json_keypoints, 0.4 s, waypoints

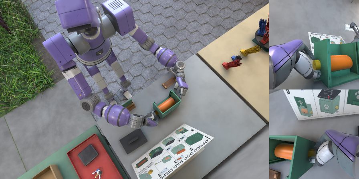R 557 65 889, -43 71 -56, 78 -2 -63, 10, tips 15 30 124, 15 66 125, 6 45 63, -10 43 56. L 553 244 889, 45 -75 -49, -73 1 -68, 25, tips 15 -19 124, 15 -74 125, 7 -43 69, -10 -40 62. Base. Camera 759 -143 2037, -34 16 -93, 58 81 -7
{"right": {"points": [608.4, -19.9, 956.1, 544.9, 65.7, 898.9, 568.4, 65.2, 880.0], "thumb": [14.8, 29.8, 124.0], "index": [14.9, 65.5, 124.8], "middle": [6.4, 44.6, 62.8], "ring": [-10.2, 42.8, 55.8]}, "left": {"points": [498.9, 333.8, 948.3, 536.5, 244.3, 874.2, 569.2, 244.0, 904.7], "thumb": [15.2, -19.1, 124.3], "index": [15.2, -74.2, 125.2], "middle": [6.6, -43.4, 69.4], "ring": [-10.2, -40.0, 62.3]}, "base": [0.0, 0.0, 0.000]}

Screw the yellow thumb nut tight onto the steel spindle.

{"right": {"points": [608.3, -16.4, 955.2, 548.3, 69.5, 895.8, 563.8, 69.3, 883.2], "thumb": [21.8, 68.6, 105.0], "index": [22.4, 30.0, 107.0], "middle": [6.4, 44.7, 62.8], "ring": [-10.2, 41.9, 56.3]}, "left": {"points": [527.4, 332.4, 963.1, 537.9, 242.9, 881.0, 577.3, 242.3, 897.9], "thumb": [14.8, -19.9, 124.3], "index": [15.2, -74.0, 125.2], "middle": [6.0, -43.5, 73.2], "ring": [-10.2, -39.8, 65.5]}, "base": [-0.1, 0.1, 0.000]}
